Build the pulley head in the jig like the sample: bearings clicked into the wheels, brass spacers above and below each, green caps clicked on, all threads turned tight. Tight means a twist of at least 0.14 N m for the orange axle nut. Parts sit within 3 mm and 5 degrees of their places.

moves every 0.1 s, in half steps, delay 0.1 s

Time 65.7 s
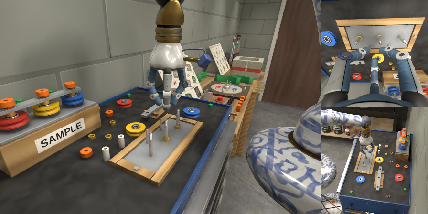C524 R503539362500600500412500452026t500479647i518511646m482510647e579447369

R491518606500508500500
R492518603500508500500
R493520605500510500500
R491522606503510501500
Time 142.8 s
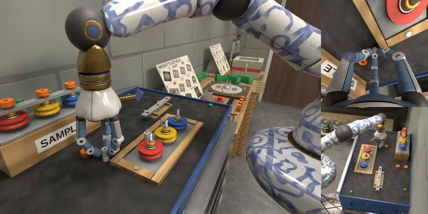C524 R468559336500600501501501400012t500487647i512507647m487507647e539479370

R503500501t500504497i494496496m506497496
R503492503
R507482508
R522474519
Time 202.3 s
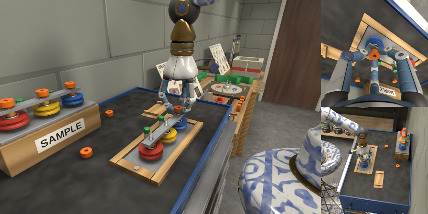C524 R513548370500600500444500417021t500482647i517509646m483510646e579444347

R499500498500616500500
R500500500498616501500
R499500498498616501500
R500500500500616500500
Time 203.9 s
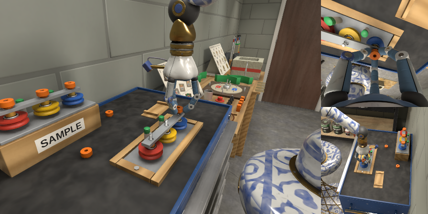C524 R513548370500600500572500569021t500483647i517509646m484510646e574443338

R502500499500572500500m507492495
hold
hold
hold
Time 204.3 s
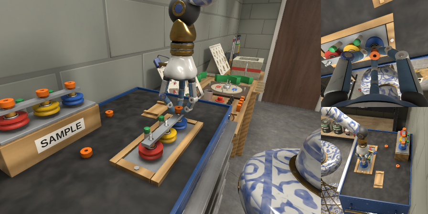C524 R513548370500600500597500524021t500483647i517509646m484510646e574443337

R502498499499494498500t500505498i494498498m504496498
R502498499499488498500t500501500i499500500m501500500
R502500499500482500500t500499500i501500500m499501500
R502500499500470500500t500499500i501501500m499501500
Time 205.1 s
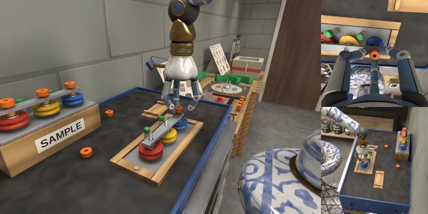C524 R513548370500600500576500566027t500479647i519511646m481511646e574443338

R500500500500380500500t500497500m499500500
R500498500500380500500i500501500
R500498500500380500500m499501501e509500512
R500500500498380501500
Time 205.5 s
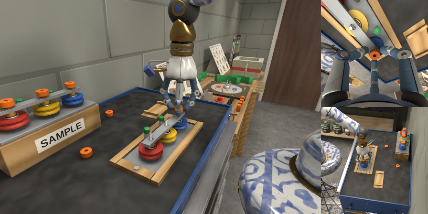C524 R513548370501600500500500600032t500476647i521512646m480511646e575443338

R501500502498380501500
R500500500500380500500
R500500500500382500500
R500500500500380500500
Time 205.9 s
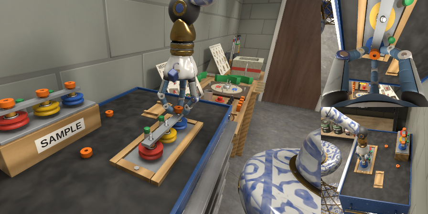C524 R513548370500600500424500565033t500475647i521512646m479512647e576443341

R500500500500380500500e510502515
R500500500500382500500
R500500500500380500500
R500500500500380500500
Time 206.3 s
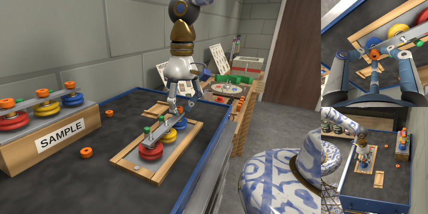C524 R513548370500600500401500485033t500475647i521512646m479512647e577444344

R500500500500380500500
R500500500500380500500e514508527
R500500500500380500500
R502498499500380500500
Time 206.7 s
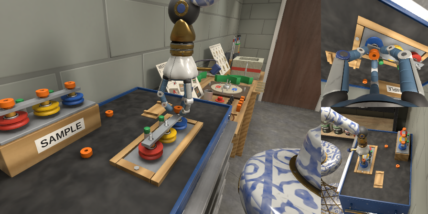C524 R513548370500600500447500415033t500475647i521512646m479512647e579445348

R500498500500380500500
R500500500500382500500
R500500500500380500500e522522552
R500500500500382500500
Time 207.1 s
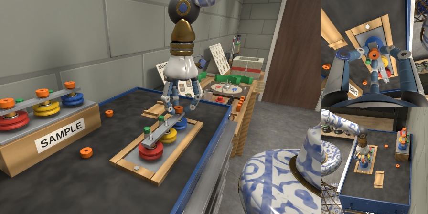C524 R513548370501600500530500405033t500475647i521512646m479512647e583447355

R500500500500380500500
R500500500498388501500
R500500500500428500500
R501500502500474500500
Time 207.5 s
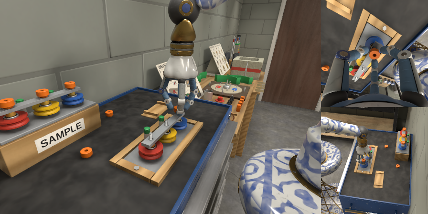C524 R513548370501600500591499459033t500475647i521512646m479512647e587453367

R499500498500496500500
hold
Rt500503500i499499501m503498500
R500500500500506500500t500505500i497498501m504497500
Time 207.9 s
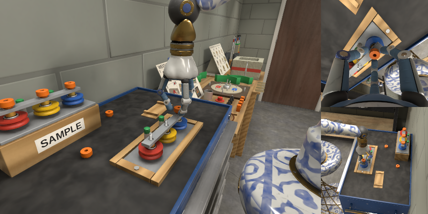C524 R513548370501600500596499471033t500475647i521512646m479512647e588454368

R500500500500512500500t500505500i496498500m505497500
R500500500500518500500t500505500i495497500m505497500
R500500500500530500500t500505500i495497500m505497500
R502500499500564500500t500500499i499500500m502499500
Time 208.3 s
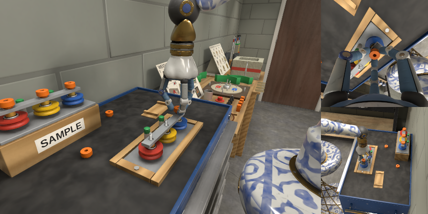C524 R513548370501600500593499463024t500480647i518510647m483510647e587454367

R502500499500600500500t500506497i492496496m508495496
R500500500500618500500t500513494i484492491m515490491
R500500500500624500500t500518491i480489488m519487487
R501498502500624500500i482489489
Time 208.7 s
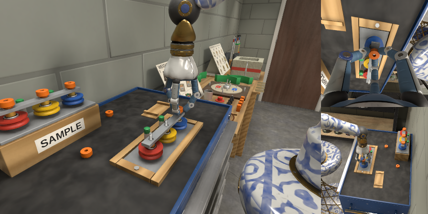C524 R513548370500600500554500416020t500481647i516509646m486510647e584449359

R501498502500624500500m518487488
R502498499499624498500m518486488
R502498499499624498500t500516492
R502498499500624500500
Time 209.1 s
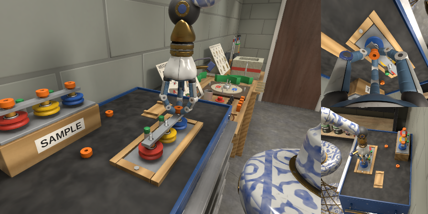C524 R513548370500600500468500405019t500481646i515509646m486510646e580445349

R503498501500622500500
R503498501500624500500
R502498499499624498500e492496490
R502498499499624498500i484488490m517485488
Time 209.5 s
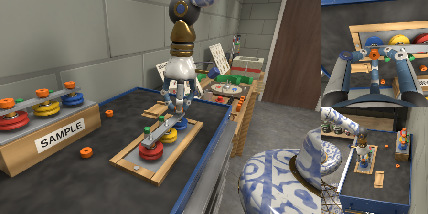C524 R513548370500600500406500465019t500482646i515509646m486510646e578444344

R502498499500624500500
R501498497500624500500
R501498497500624500500
R499498498500624500500
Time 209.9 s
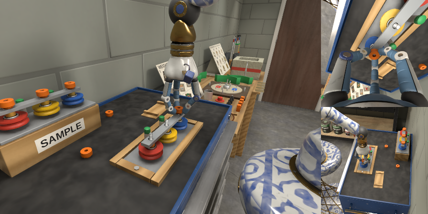C524 R513548370500600500414500551019t500482646i515509646m486509646e576443341

R499498498500624500500
R499498498500624500500m517484487
R499498498500624500500
R499498498500624500500
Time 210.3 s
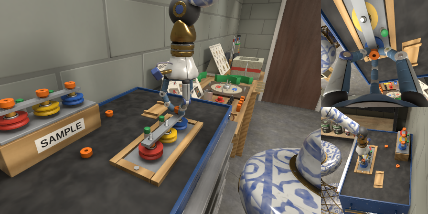C524 R513548370500600500486500599019t500481646i515509646m486509646e575443339

R497498499500624500500i485487490
R497498499500624500500e499500498
R497498499500622500500
R497498499500622500500
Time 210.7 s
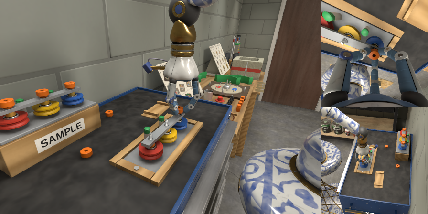C524 R513548370500600500568500573019t500481646i515509646m486509646e574443338

R497498499500618500500
R498498501500576500500t500517492i485488491m516483488
R498498501
hold
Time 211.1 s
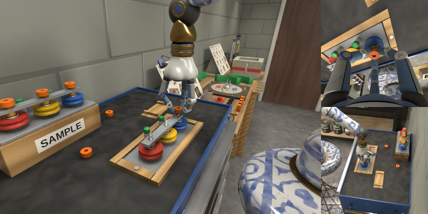C524 R513549370500600499600500506019t500481646i515509646m486509646e573443337

hold
R498498501502494499500t500509496i492494496m509491495
R498498501500486500500t500501500i499500500m501500500
R498498501500480500500t500499500i501500500m499500500
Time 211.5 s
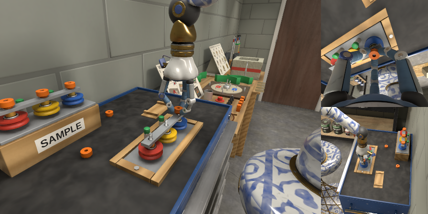C524 R513548370500600500600500505020t500481646i515509646m486509646e573443337

R498498501500470500500t500498500i502500500m499501500
R500500500500436500500t500498499i502500499m499501499
R500500500500398500500t500497499i503500499m499501499
R500500500500380500500t500497500i503500499m498501499
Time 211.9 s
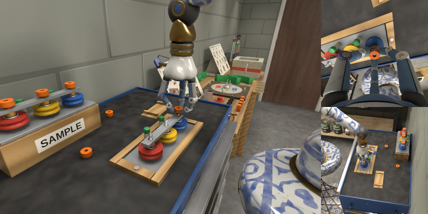C524 R513548370500600500595500531025t500479647i518511647m483510647e573443337

R500500500500378500500
R500500500500376500500e509502512
R500500500498376501500m498501500
R500500500498376501500i501501501m498501501
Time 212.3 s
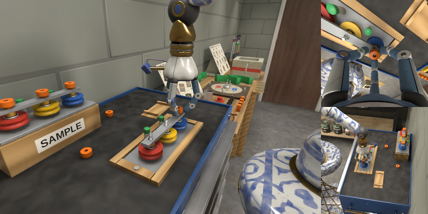C524 R513548370500600500537500593030t500476646i520511646m482511646e574443338

R500500500500376500500
R500500500500376500500m498501500
R500500500500376500500
R500498500500376500500m499500500
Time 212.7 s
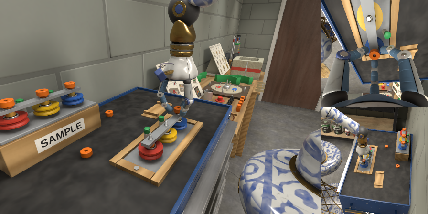C524 R513548370500600500451500587032t500476646i521512647m480512647e575443340

R500498500500378500500
R502500499500378500500e509502518
R500500500500376500500
R501500502500376500500
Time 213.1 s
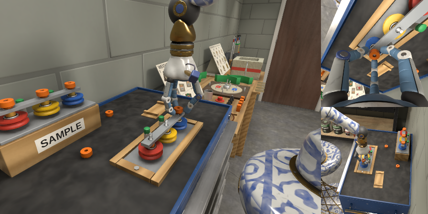C524 R513548370500600500401500517033t500476646i521512647m479512647e577443342

R500500500500378500500
R500500500500378500500
R500500500500376500500
R500500500500376500500e516510530
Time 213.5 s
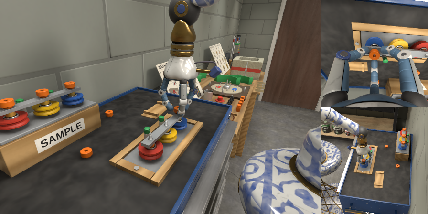C524 R513548370500600500425500434033t500476646i521512647m479512647e578444346

R500500500500376500500
R500498500500376500500
R500498500500376500500
R500500500500376500500
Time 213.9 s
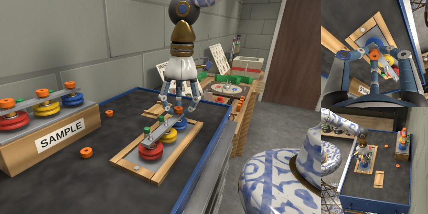C524 R513548370500600500504500400033t500476646i521512647m479512647e582446352

R500500500500378500500
R500500500500376500500
R500500500500384500500
R500500500500426500500
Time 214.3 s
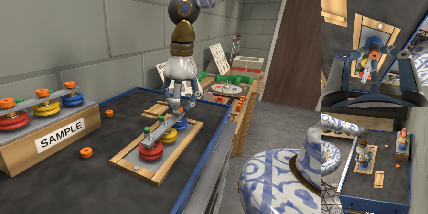C524 R513548370501600500580499441033t500476646i521512647m479512647e586451362

R500500500500472500500
hold
hold
R500500500500508500500t500502500i497499500m503499500
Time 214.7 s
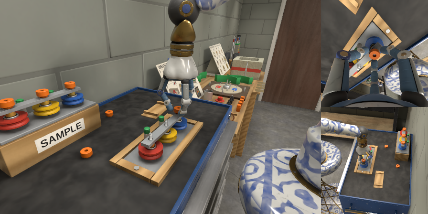C524 R513549370501600500596499471033t500476646i521512647m479512647e587453367

R500500500500514500500t500505500i496498500m504498500
R500500500500518500500i496498500m505497500
R500500500500528500500t500505500i496497500m504497500
R502500499500564500500t500499500i496497500m505497500
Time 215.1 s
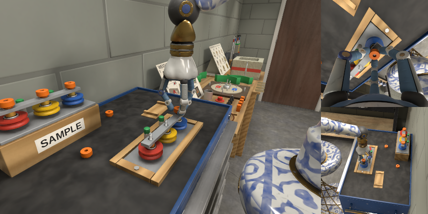C524 R513549370501600500593499463026t500480647i518511647m482511647e587453366

R502500499500600500500t500501499i499500499m501499499
R500500500500618500500t500507497i491497496m508495496
R498498501500624500500t500515494i485493492m514490491
R500498500500624500500t500518492i481489489m519486488
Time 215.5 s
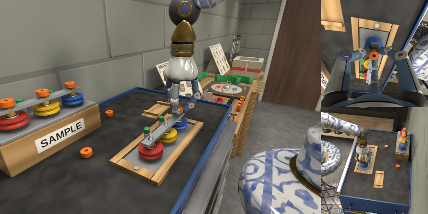C524 R513549370501600500554499416022t500480646i516509646m484511647e584448357

R500498500500624500500t500516492e485486465
R500498500500622500500
R501498502500622500500m517485488
R500498500500624500500
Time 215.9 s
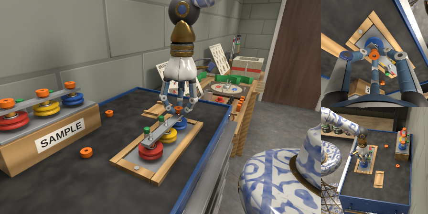C524 R513549370500600500468500405019t500482646i514509646m486510646e580445349

R501498502500624500500
R501498502499624498500
R501498502499624498500
R503498501500624500500
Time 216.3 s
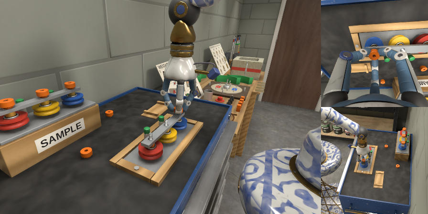C524 R513549370500600500406500465019t500482646i514509646m485510646e577444344

R502498499500622500500
R502498499500624500500e497498493
R502498499500624500500i484488490m517484488
R502498499500624500500
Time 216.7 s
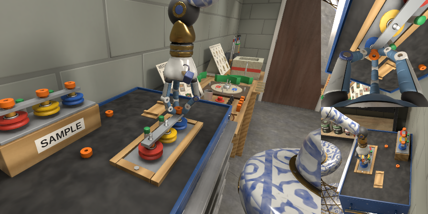C524 R512549370500600500414500551019t500482646i514509646m485510646e576443341

R502498499500624500500
R502498499500624500500
R502498499500624500500
R501498497500624500500m516483488
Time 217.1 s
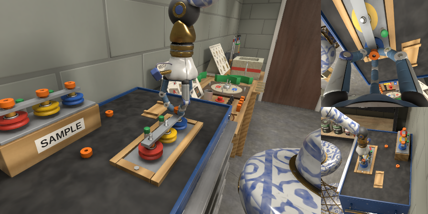C524 R513549370500600500486500599019t500482646i515509646m485510646e575443339

R501498497500624500500
R501498497500624500500
R499498498500622500500
R499498498500624500500
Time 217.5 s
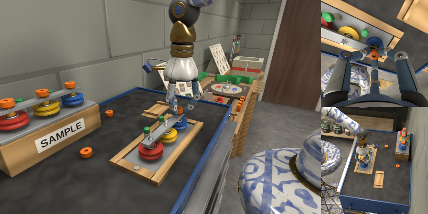C524 R513549370500600500568500574019t500481646i514509646m485509646e574443337

R499498498500616500500
R499498498500574500500
R499498498500530500500
hold
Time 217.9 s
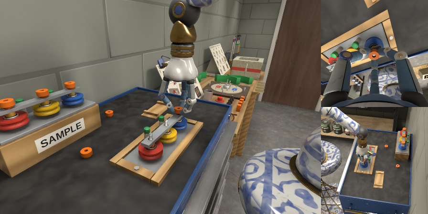C524 R513549370500600500600500507019t500481646i514509646m485509646e573443336

hold
R497498499500494500500t500512494i489491493m513489491
R497498499500486500500t500504498i496497498m504495498
R499498498500480500500t500499500i501500500m499500500
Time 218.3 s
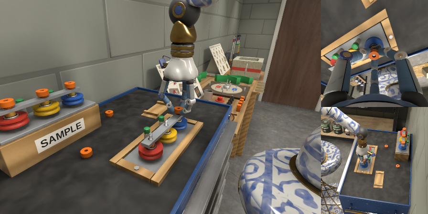C524 R513549370500600500600500505020t500481646i514509646m485509646e573443336

R499498498500470500500t500499500i501500500m499500500e505502509
R499498498500436500500t500498500i501500500m499501500
R498498501500400500500t500498500i501500500m498501500
R500500500500380500500t500496500i503500500m497502500
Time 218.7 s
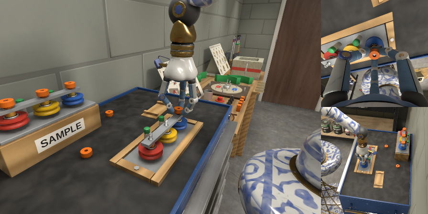C524 R513549370500600500595500531024t500479646i516512646m483510647e574443337

R500500500500376500500t500498500i503500499
R500500500500376500500i502500499
R500500500500376500500
R501500502500376500500i501501500m499501500
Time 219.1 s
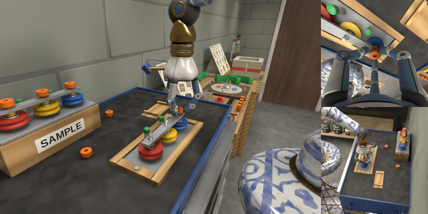C524 R513549370500600500537500593030t500476646i519511646m481512647e574443338

R500500500500376500500
R500500500500376500500i502501501m499500500
R500500500500376500500t500499500m499500500e508502516
R500498500500376500500
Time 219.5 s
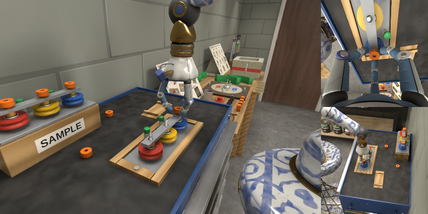C524 R513549370500600500451500587031t500476646i520512646m480512647e575443339

R501498502500378500500
R500500500500376500500
R500500500499376498500
R500500500500376500500
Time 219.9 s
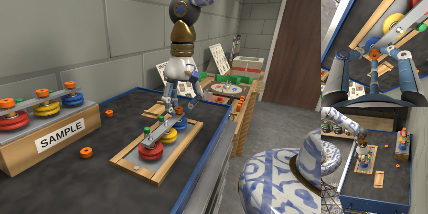C524 R513549370500600500401500517033t500475646i521512647m479512647e577443342

R500500500500376500500
R502500499500376500500e513506523
R500500500500376500500
R500500500500378500500
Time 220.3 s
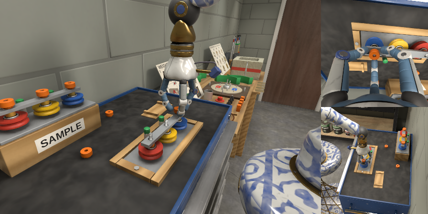C524 R513549370500600500425500433033t500475646i521512647m479512647e578444346

R499498498500376500500
R499498498500376500500
R501500502501376502500e520514542
R500500500501376502500
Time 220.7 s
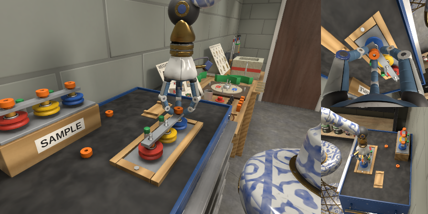C524 R513549370501600500504500400033t500475646i521512647m479512647e581446352

R502500499500376500500
R500500500500378500500
R500500500500386500500
R500500500500426500500
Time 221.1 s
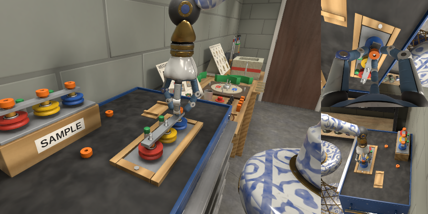C524 R513549370501600500580499441033t500475646i521512647m479512647e586450362

R500500500500470500500
hold
hold
R500500500500508500500t500503500i498499500m502498500
